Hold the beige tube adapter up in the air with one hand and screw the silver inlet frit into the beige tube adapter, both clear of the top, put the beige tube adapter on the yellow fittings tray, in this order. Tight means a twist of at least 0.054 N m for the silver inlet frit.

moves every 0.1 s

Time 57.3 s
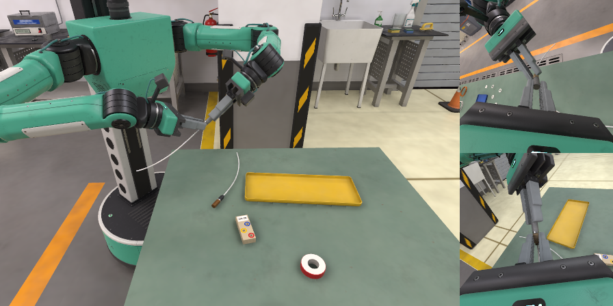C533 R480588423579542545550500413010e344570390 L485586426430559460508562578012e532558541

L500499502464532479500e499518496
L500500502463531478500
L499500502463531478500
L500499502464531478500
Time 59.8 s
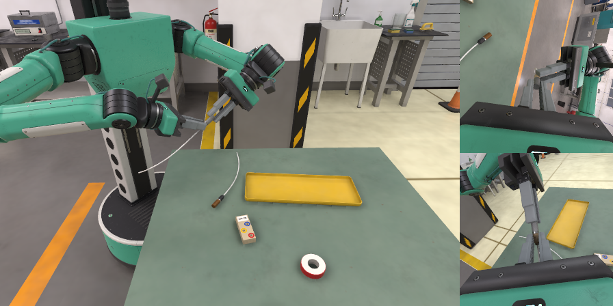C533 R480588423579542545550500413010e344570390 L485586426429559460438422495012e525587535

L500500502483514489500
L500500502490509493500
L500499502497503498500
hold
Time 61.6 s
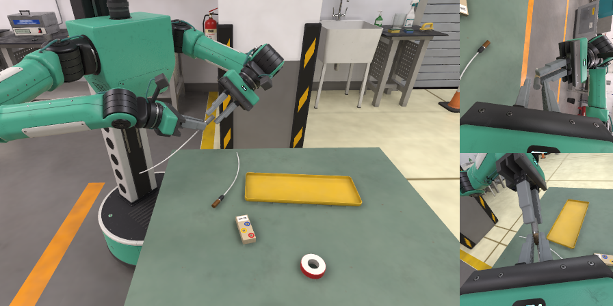C533 R480588423579542545550500413010e344570390 L485587426430559460436423500022e525587535

L501499502531474518500
L500499501527478516500
L500499501514488509500
hold
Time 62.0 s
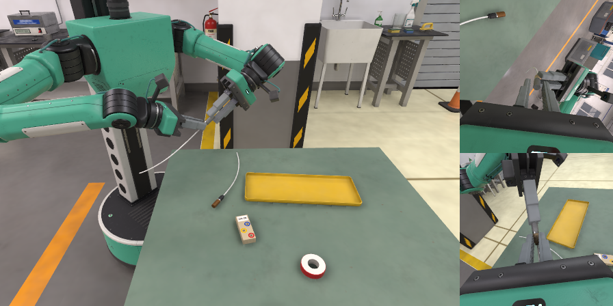C533 R480588423579542545550500413010e344570390 L485587425430559460460421454022e526585535

hold
L499499502500500500486
hold
hold
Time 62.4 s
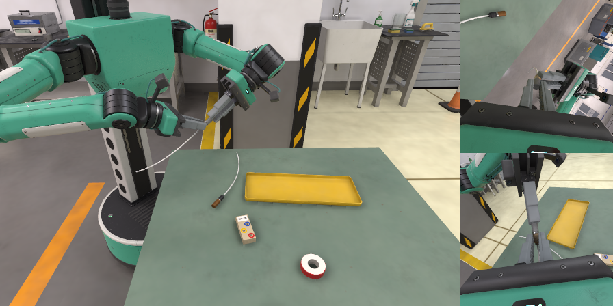C533 R480588423579542545550500413010e344570390 L485587426430559460460421454012e526585536

hold
L500499502494505496495
L500499502482515489500
L500499502473523483504
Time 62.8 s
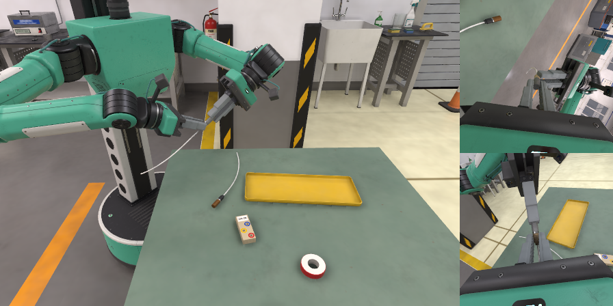C533 R480588423579542545550500413011e344570390 L485586426430559460454419463012e526586535

L500499502469526481500
L500500502474523484500
L500500502486512492500
L500499501496503497500
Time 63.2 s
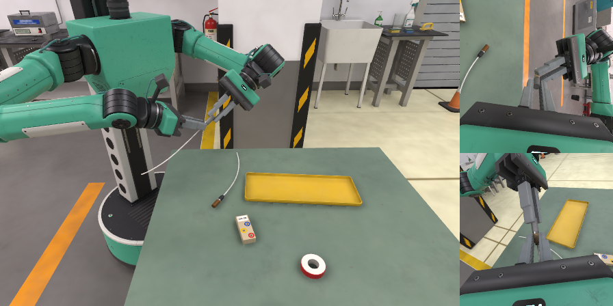C533 R480588423579543545549500413010e344570390 L485587426429558460432428515012e524588534

hold
hold
hold
hold
L500500501500500500522
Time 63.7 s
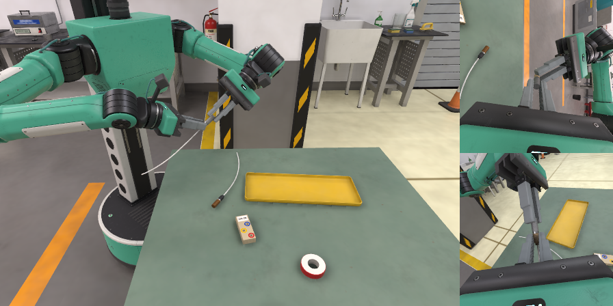C533 R480588423579542545549500413010e344570390 L485586426429559460432429516012e524588534

hold
hold
hold
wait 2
R499499501 L501497503
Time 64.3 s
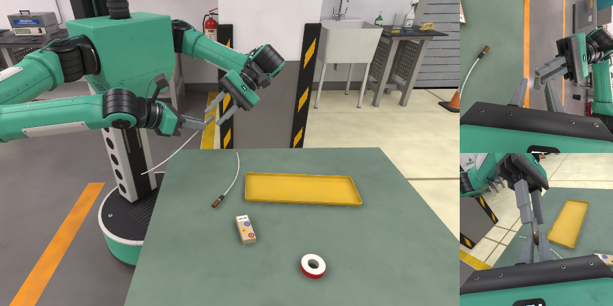C533 R480588423579542545550500413010e344570390 L485587425429559460432429516034e524588534

R497499500 L503493504
R495499499500501500500 L507486506
R494499497499503502500 L513478510
R496500495497507505500 L519470514
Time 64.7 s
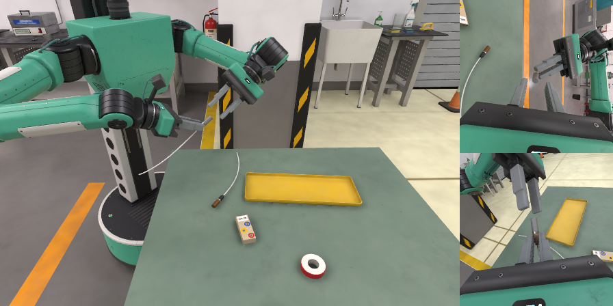C533 R478588422579543543548500412010e342569390 L489581428430559460432429516034e526585535

R502502494495514510500 L523464516
R508503495494521515500 L523462516
R512502496494524519500 L521465514
R513502496495526520500 L519469513
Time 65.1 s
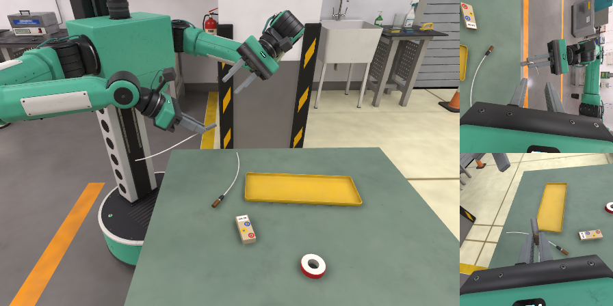C533 R480589420578559522526501403010e348558389 L498567433430559460432429516034e529576538

R514502495497530522500 L520468514
R515502496500534524500 L522463516
R516502498503536523500e568470510 L524461517
R516501500505536520500 L525460517
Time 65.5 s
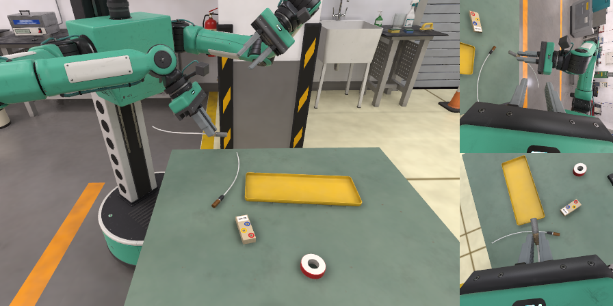C533 R488591416551585486472501404010e373546390 L509550439429559460432429516034e531566539

R516500500505536514500 L524460516
R517500500504537508500 L523459516
R517500500502536504500 L522461515e493477491
R517499501500536501500 L521465514499500499500e489485482
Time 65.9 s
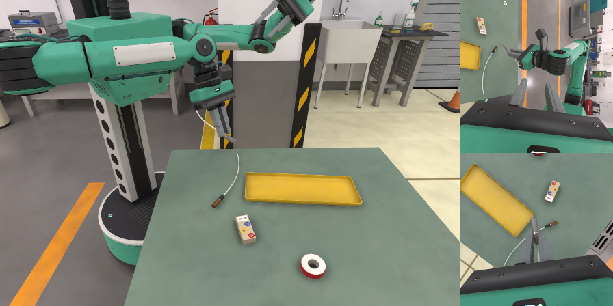C533 R495591416528592473430500429010e395540397 L519534445429559460432429516034e530554538

R518501500499536500500 L516473511e487490476
R518504500499536499500 L510482508e487495478
R517508501498536498500 L504491504501500500500e490497485
R517511501496535497500 L500497502
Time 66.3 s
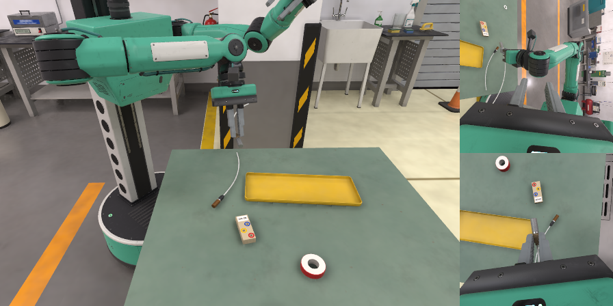C533 R504594415507592461401500484010e412539406 L527524449430559460432429516034e525551530

R518512501495535496500
R518513501495536495500
R517514501496536495500
R517514501496535494500
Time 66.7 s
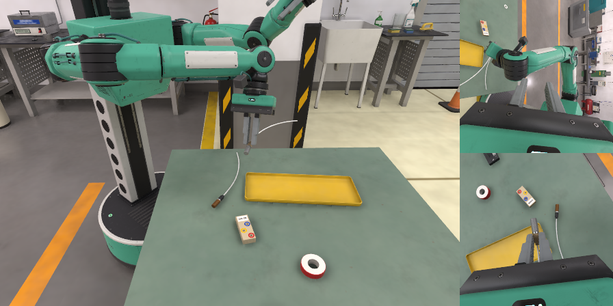C533 R512600415489589456408507539010e428544416 L527524450430559460432429516034e525551530

R518514502496535493500
R518515503496535492500
R516515503497530492500
R513514502498525493500
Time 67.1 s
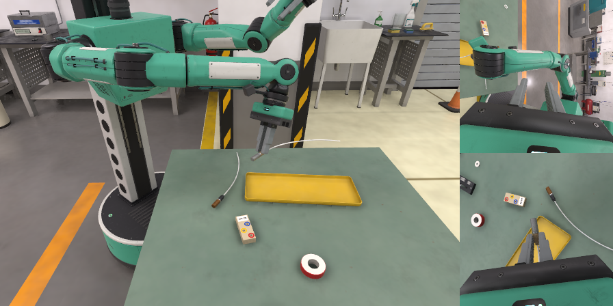C533 R521607416476589461441518578010e441552429 L527524450430559460432429516034e525551530

R508512501498517495500
R503510501499509497500
R501507500499504498500
R499503500
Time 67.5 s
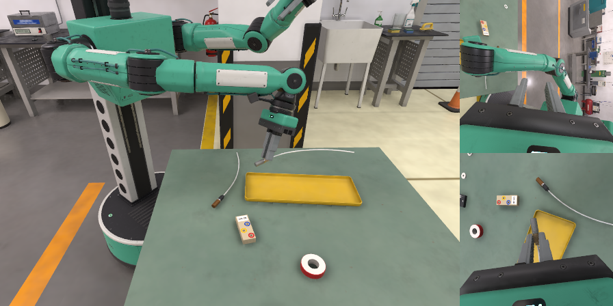C533 R524612416474590464457523587010e445556434 L527524450430559460432429516034e525551530

R498501501
hold
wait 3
R498499500
R497499499
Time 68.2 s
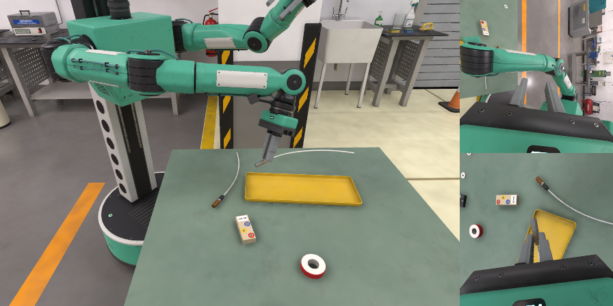C533 R524612416474590464457523587010e445556434 L527524450430559460432429516034e525551530

hold
hold
hold
R498503500
R498510499
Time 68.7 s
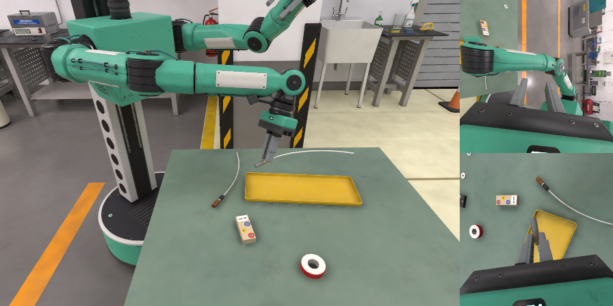C533 R524613415474590464457523587010e444557433 L527524450430559460432429516034e525551530

R497520499
R497529499
R498534498
R498535499501500499500
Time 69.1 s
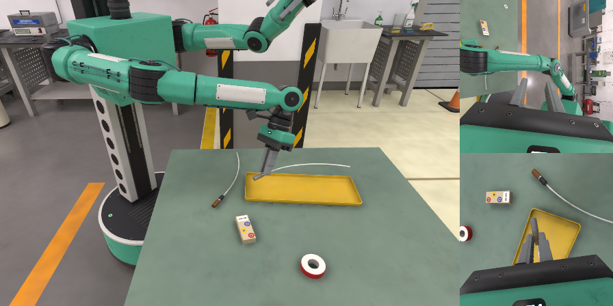C533 R523625415474590464457522587010e445563434 L527524449430559460432429516034e525551530

R497528499
R497520499
R498512500
R499505501
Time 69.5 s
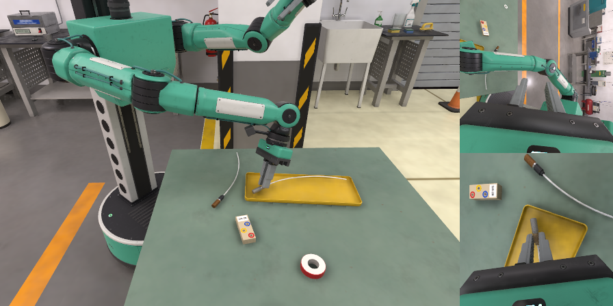C533 R523635414475590465457522588010e445569434 L526524449430559460432429516034e525551530

hold
R498499500500501500511
hold
R498499500500500500500
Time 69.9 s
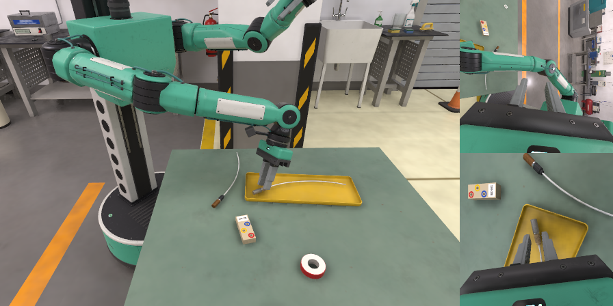C533 R523636414474590465458522588022e445569434 L527524450430559460432429516034e525551530

hold
hold
hold
hold
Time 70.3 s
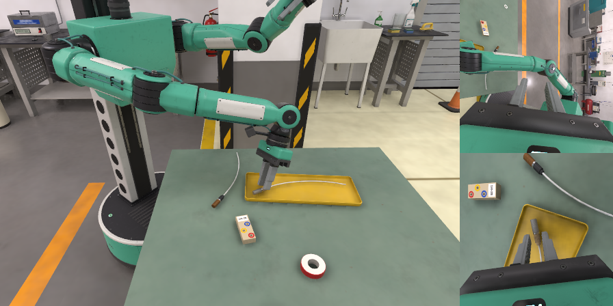C533 R523636414474590465458522588021e445569434 L527524450430559460432429516034e525551530

R499495502
R501489504
R502478506
R502468506500500500512
